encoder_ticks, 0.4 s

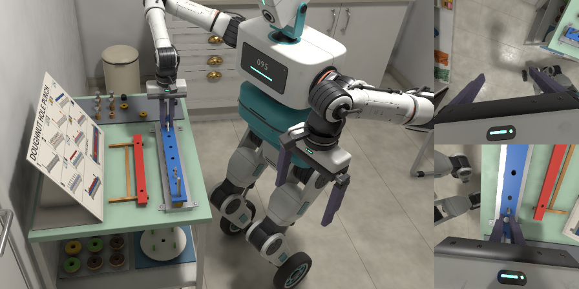R joints 117 51 -120 125 -81 74 5, 365 -212 67, 0 0 -100, 89 -45 0, 17. L joints 148 60 -130 80 114 -107 14, 430 449 300, 0 0 -100, 0 -100 0, 128. Torso joints 298. Base. Camera 998 816 972, -50 -59 -64, -79 61 6
3376,2632,680,3472,1123,2887,2106,17,3737,2725,570,2956,3344,826,2207,128,298,0,0,2048

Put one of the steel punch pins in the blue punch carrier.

3374,2631,679,3471,1122,2886,2106,30,3736,2725,570,2955,3344,826,2207,128,298,0,0,2048
